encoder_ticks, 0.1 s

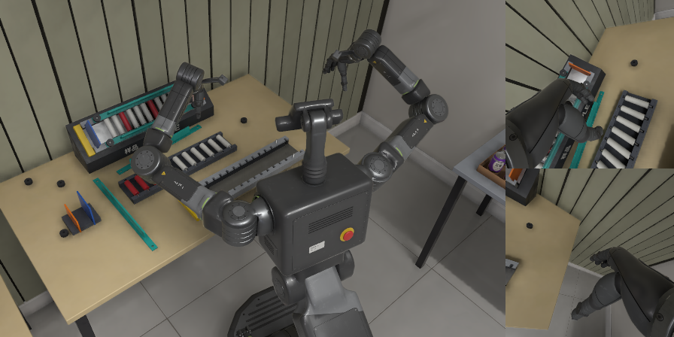R joints 120 71 -71 105 -94 94 -148, 474 -368 267, 0 0 -100, 100 0 0, 96, tips 15 -12 123, 21 106 124, 4 106 125, -13 107 122, -28 104 102. L joints 100 28 -61 83 71 -90 26, 604 112 196, -6 3 -100, -91 40 7, 54, tips 15 -12 124, 24 -79 126, 6 -82 125, -10 -40 66, -21 -39 59. Torso joints 186. Base. Camera -657 584 1260, 61 -34 -71, -46 -89 3
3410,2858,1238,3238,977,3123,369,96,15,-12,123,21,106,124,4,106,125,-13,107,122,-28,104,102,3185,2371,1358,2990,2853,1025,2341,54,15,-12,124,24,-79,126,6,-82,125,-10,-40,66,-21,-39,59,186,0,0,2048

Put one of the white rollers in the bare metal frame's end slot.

3410,2858,1238,3238,977,3123,369,96,15,-12,123,21,106,124,4,106,125,-13,107,122,-28,104,102,3158,2348,1360,2963,2890,1050,2224,35,15,-22,124,24,-68,126,6,-70,125,-10,-41,67,-21,-39,59,186,0,0,2048
